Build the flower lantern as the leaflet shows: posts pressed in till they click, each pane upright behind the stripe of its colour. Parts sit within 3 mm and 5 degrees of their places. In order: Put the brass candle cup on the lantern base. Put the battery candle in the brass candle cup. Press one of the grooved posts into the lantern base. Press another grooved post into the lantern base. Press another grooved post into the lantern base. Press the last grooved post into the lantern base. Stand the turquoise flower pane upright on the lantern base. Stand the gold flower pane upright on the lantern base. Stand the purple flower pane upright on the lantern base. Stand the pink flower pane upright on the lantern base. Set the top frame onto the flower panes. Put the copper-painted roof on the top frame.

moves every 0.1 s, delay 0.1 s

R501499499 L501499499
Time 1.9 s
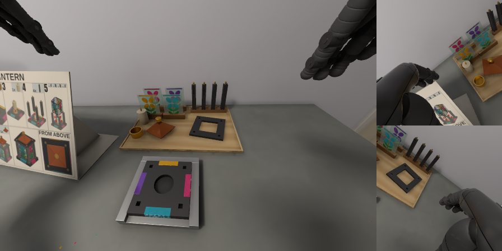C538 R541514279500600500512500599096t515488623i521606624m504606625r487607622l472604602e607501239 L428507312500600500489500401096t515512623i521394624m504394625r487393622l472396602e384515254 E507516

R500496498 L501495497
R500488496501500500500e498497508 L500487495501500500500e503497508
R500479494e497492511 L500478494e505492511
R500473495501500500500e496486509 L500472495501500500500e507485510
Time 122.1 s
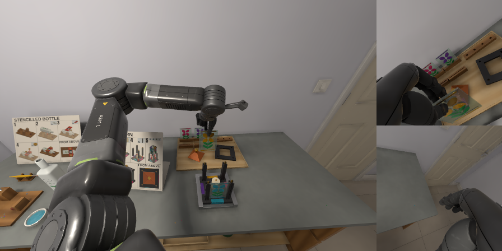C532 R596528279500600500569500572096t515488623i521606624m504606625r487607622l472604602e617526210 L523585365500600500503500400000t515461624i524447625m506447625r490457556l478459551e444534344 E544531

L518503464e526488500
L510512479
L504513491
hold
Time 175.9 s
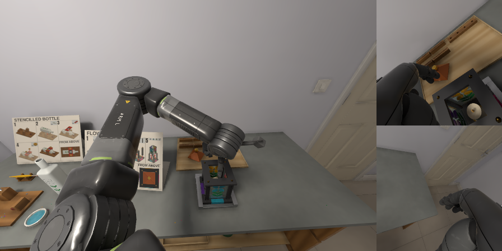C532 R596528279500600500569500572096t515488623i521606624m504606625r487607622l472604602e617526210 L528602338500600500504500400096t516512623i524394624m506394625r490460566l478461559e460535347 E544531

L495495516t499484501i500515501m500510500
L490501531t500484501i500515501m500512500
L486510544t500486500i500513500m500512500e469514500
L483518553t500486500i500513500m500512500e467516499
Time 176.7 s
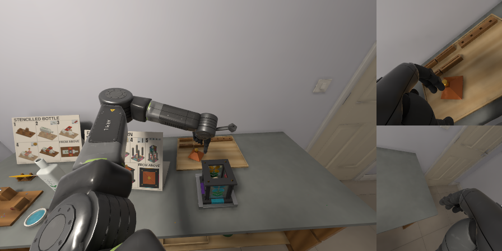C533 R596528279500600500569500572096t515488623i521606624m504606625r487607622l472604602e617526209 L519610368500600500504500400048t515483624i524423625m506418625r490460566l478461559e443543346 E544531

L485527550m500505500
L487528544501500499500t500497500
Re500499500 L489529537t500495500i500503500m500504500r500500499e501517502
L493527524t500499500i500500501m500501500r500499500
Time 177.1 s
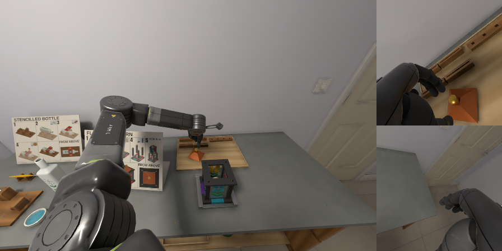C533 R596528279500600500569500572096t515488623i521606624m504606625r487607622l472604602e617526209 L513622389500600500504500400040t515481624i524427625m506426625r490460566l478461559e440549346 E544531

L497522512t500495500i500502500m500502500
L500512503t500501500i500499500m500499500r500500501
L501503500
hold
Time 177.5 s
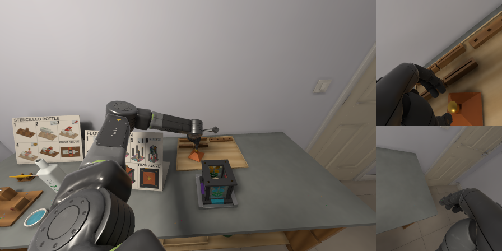C533 R596528279500600500569500572096t515488623i521606624m504606625r487607622l472604602e617526209 L511632396500600500503500400035t515478624i524428625m506428625r490460566l478461559e441554347 E544531

Li500499500
hold
L500503499
L500511499
L500517499
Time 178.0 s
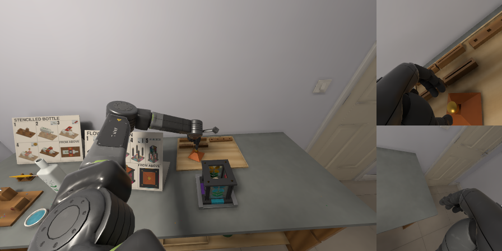C532 R596528279500600500569500572096t515488623i521606624m504606625r487607622l472604602e617526209 L511632397501600500503500400038t515480624i524427626m506427625r490460567l478461559e442554347 E544531

L500519499
L500515499
L500507498
hold
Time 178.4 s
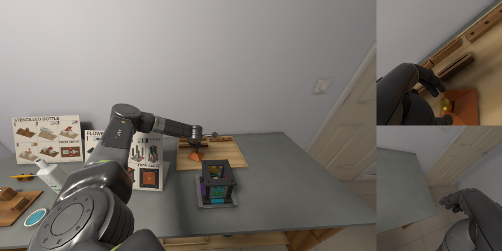C532 R596528279500600500569500572096t515488623i521606624m504606625r487607622l472604602e617526209 L511640397500600500504500400038t515480624i524427626m506427625r490460567l478461559e444557348 E544531

hold
hold
hold
hold
Lt500495500i500505500m500505500
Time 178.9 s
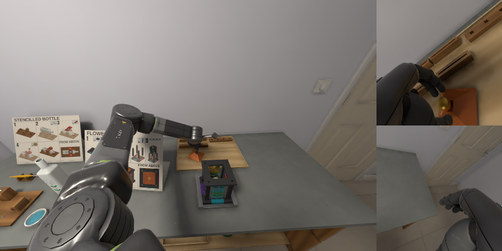C532 R596528279500600500569500572096t515488623i521606624m504606625r487607622l472604602e617526209 L511640397501600500504500400038t515480624i524427626m506427625r490460567l478461559e444557348 E544531

hold
Li500506500m500505500
Lt500496500i500506500m500505500
Li500506500m500505500
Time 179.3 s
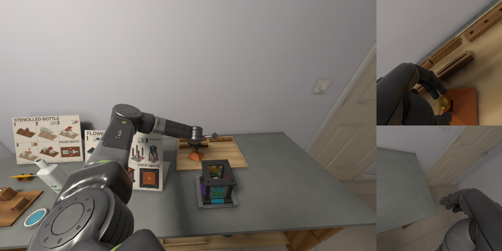C532 R596528279500600500569500572096t515488623i521606624m504606625r487607622l472604602e617526209 L511640396501600500504500400028t515475624i524432626m506432625r490460567l478461559e444557348 E544531

Lt500496500i500506500m500505500
Lt500496500i500506500m500505500
Lt500496500i500506500m500505500
Lt500501500i500501500m500505500
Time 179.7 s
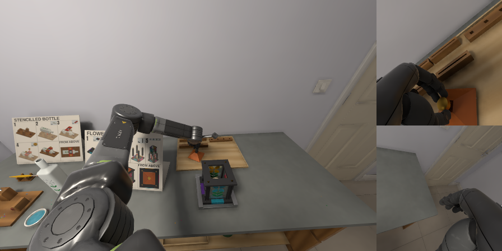C532 R596528279500600500569500572096t515488623i521606624m504606625r487607622l472604602e617526209 L511640396501600500504500400018t515471624i524439626m506438625r490460567l478461559e444557348 E544531

Lm500505500
Lt500495499i499505499m500501499r500500499
Lt501488497i499508498m500502498r500500497l501499498
Lt501486497m500502498l501499497
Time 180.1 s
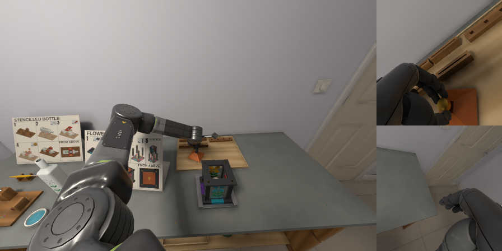C532 R596528279500600500569500572096t515488623i521606624m504606625r487607622l472604602e617526209 L511640397501600500504500400016t515472625i524441626m506441625r490460566l478461559e444557348 E544531

Lm500504499r500500497
Lm500504498r500500497l501499498
L500498499i498507497r500500497l501499498
L500492499500501500500m499505498r500500497l500500498
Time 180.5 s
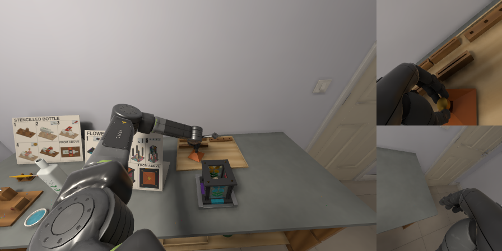C532 R596528279500600500569500572096t515488623i521606624m504606625r487607622l472604602e617526209 L511640396501600500504500400014t515470624i525441626m507441625r490460562l479460556e444557348 E544531

L500482499500503500500t502488497r500500497l500500498
L501466497500507500500i498508498l500500498e487487496
L502450493500514500500t502487497r500499497l500499498e478484493
L504440486500519500500t502486496i498509497l500499498e474484489
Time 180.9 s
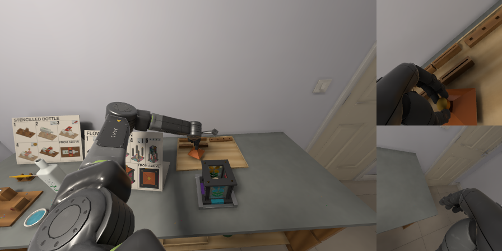C533 R596528279500600500569500572096t515488623i521606624m504606625r487607622l472604602e617526209 L511631396500600500496500400014t515470624i524441626m506441625r490460559l479460553e441555347 E544531

L507437477500522500500t502485496m500506498e475487489
L511440467500523501500m500506497r500499499l500499499e479490490
L515448457500524501500i498509497e483490491
L518458447500524500500r500499499
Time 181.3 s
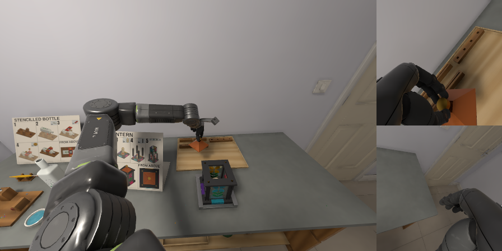C532 R596528279500600500569500572096t515488623i521606624m504606625r487607622l472604602e617526209 L514610388500600500469500405014t515470624i524441626m506441625r490459557l478459552e431550343 E544531

L520469441499523500500
L521477438499522500500
L521483437499522500500
L521489438500522500500e509489502
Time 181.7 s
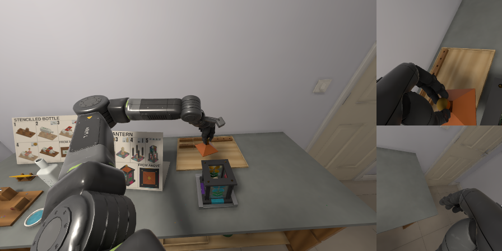C532 R596528279500600500569500572096t515488623i521606624m504606625r487607622l472604602e617526209 L523595362500600501437501423014t515470624i524441626m506441625r490458556l478458551e427546341 E544531

L520495441500521500500
L516504452499517500500
L511513470499513500500
L506513486499508500500
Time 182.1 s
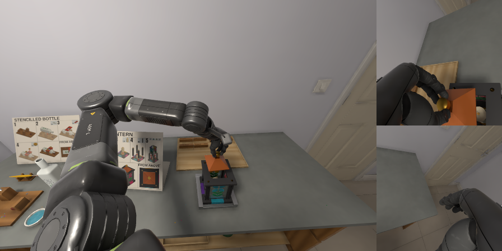C532 R596528279500600500569500572096t515488623i521606624m504606625r487607622l472604602e617526210 L529594342500600501419501441014t515470624i524441626m506441625r490458556l478458551e431543342 E544531

L502507494
hold
hold
hold
L500500499
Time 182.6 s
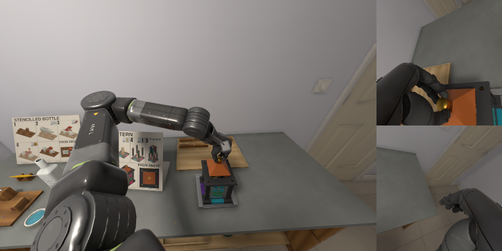C532 R596528279500600500569500572096t515488623i521606624m504606625r487607622l472604602e617526210 L531597338500600500415500447014t515470624i524441626m506441625r490458556l478458551e433544343 E544531

L500502500
L500504500499501499500
L500504500
L501504500499501499500
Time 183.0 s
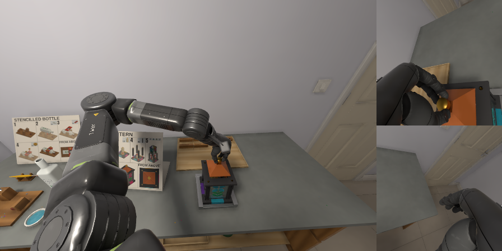C532 R596528279500600500569500572096t515488623i521606624m504606625r487607622l472604602e617526210 L531599339501600499415500447014t515470624i524441626m506441625r490458556l478458551e432545343 E544531

L501504500
L500504499499500499500
L500504499
L500504499
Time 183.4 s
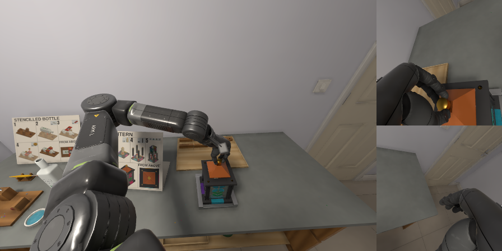C532 R596528279500600500569500572096t515488623i521606624m504606625r487607622l472604602e617526210 L531601339502600498415501448014t515470624i524441626m506441625r490458556l478458551e432546343 E544531

L500504499
L500504499
L500504498i498510496m500505498r499499499
L500503498
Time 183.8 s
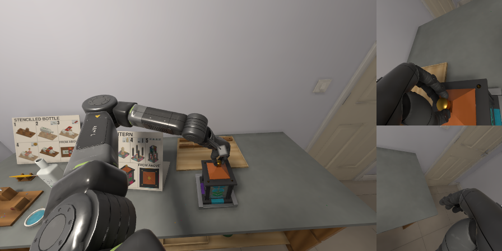C532 R596528279500600500569500572096t515488623i521606624m504606625r487607622l472604602e617526210 L531603339502600498415501448014t515470624i524441626m506441625r490458556l478458551e432547343 E544531

hold
hold
L500499499
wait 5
Lt502491497i498506498m500503499
Lt500498500i500501500m500501500
Lt500501500i500499500m500499500
Lt500501500i500499500m500498500
Lt500502500i500498500m500498500
Lt500502500i500497500m500497500
Lt500507500i500490500m500492500r500501502l500501502
